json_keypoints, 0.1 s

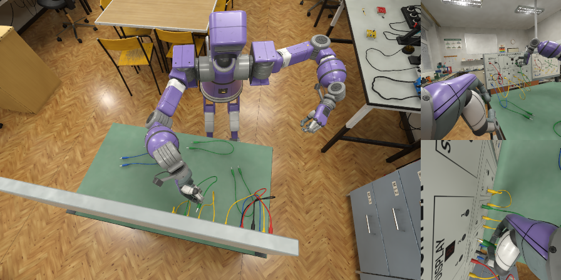R 706 -106 300, 60 73 -32, -10 -33 -94, 0, tips 18 36 106, 19 55 108, 7 46 63, -10 44 56. L 371 341 234, 21 -63 -75, -89 20 -42, 10, tips 17 -29 107, 18 -64 108, 6 -44 74, -10 -41 66. Base. Camera 855 -52 1018, -49 -3 -87, 2 100 -4
{"right": {"points": [633.6, -193.9, 338.7, 706.5, -102.5, 309.8, 704.6, -109.1, 291.0], "thumb": [18.0, 36.1, 106.1], "index": [18.8, 55.5, 108.3], "middle": [6.7, 45.6, 62.9], "ring": [-10.2, 43.8, 55.8]}, "left": {"points": [345.6, 416.2, 323.7, 357.7, 344.2, 227.4, 383.9, 338.2, 239.7], "thumb": [17.4, -29.4, 106.7], "index": [17.6, -64.3, 107.7], "middle": [6.5, -43.7, 73.9], "ring": [-9.7, -40.6, 65.8]}, "base": [0.0, 0.0, 0.000]}

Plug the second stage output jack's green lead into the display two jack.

{"right": {"points": [646.3, -197.4, 339.5, 719.3, -105.9, 311.1, 717.4, -112.6, 291.9], "thumb": [21.0, 55.6, 93.1], "index": [23.3, 36.0, 94.3], "middle": [6.8, 45.1, 62.3], "ring": [-10.2, 43.4, 55.3]}, "left": {"points": [345.2, 415.5, 323.9, 357.4, 343.5, 227.6, 383.5, 337.5, 239.9], "thumb": [17.4, -29.1, 106.6], "index": [17.4, -64.0, 107.6], "middle": [6.6, -43.7, 74.3], "ring": [-9.7, -40.8, 65.6]}, "base": [0.1, 0.0, 0.000]}
